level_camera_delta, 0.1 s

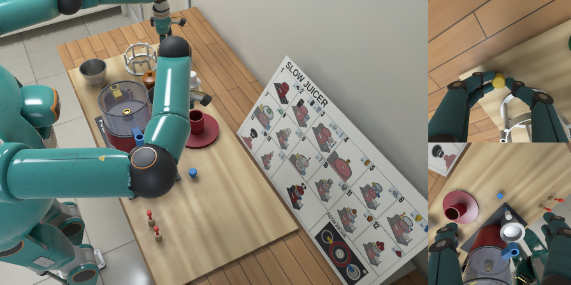R -90 792 698, -1 100 -3, -29 -3 -96, 126, tips 0 -82 142, 12 80 143, -12 81 143. L -186 968 1248, 0 100 3, -5 3 -100, 17, tips 0 17 145, 12 -16 146, -12 -16 146. Base. Camera 1007, 0 78 63, 100 0 0

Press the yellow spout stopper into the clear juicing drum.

R520541488500504500500t500500500i500501500m500501500 L500474499500500500483t500480491i500514494m500515494 B500500500
